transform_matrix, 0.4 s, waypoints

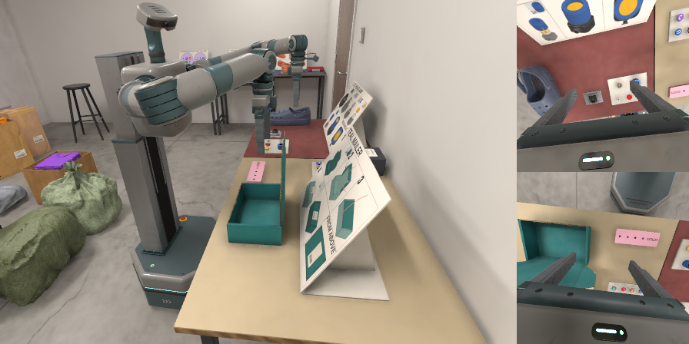R 546 -287 1012, 0 0 -100, 0 100 0, 128. L 628 245 1029, 0 0 -100, 0 -100 0, 128. Base. Camera 693 -1169 1367, -17 87 -46, 98 17 -4
right matrix: -1.000 0.000 -0.004 0.546 0.000 1.000 -0.003 -0.287 0.004 -0.003 -1.000 1.012; gripper: 0.128
left matrix: 1.000 0.001 -0.003 0.628 0.001 -1.000 -0.004 0.245 -0.003 0.004 -1.000 1.029; gripper: 0.128
base: 0.000 0.000 0.000

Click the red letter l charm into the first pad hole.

right matrix: -1.000 0.000 -0.001 0.546 0.000 1.000 0.000 -0.288 0.001 0.000 -1.000 1.012
left matrix: 1.000 0.001 -0.001 0.628 0.001 -1.000 0.000 0.243 -0.001 0.000 -1.000 1.030
base: 0.012 0.028 0.069
